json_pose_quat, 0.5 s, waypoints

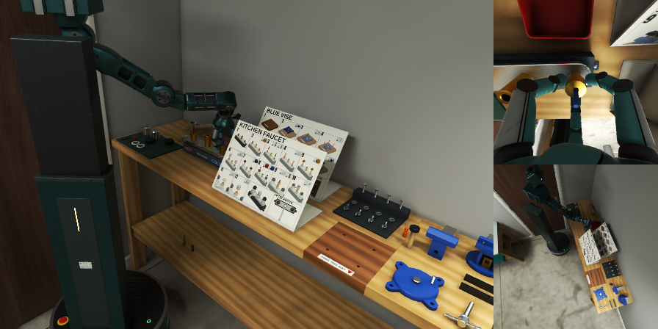R 258 -512 99, 0 0 -100, -97 -24 0, 35, tips 0 -25 152, 23 13 152, -22 13 152. Base. Camera -1285 -526 791, 89 -6 -45, -4 -100 5
{"arm": {"position": [0.258, -0.512, 0.099], "rotation": [0.000, 0.786, -0.618, -0.003], "gripper": 0.035, "thumb": [0.000, -0.025, 0.152], "index": [0.023, 0.013, 0.152], "middle": [-0.022, 0.013, 0.152]}, "base": [0.000, 0.000, 0.000]}

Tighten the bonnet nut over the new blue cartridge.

{"arm": {"position": [0.257, -0.513, 0.099], "rotation": [0.002, 0.511, -0.859, 0.000], "gripper": 0.015, "thumb": [0.000, -0.018, 0.149], "index": [0.012, 0.006, 0.147], "middle": [-0.010, 0.006, 0.147]}}
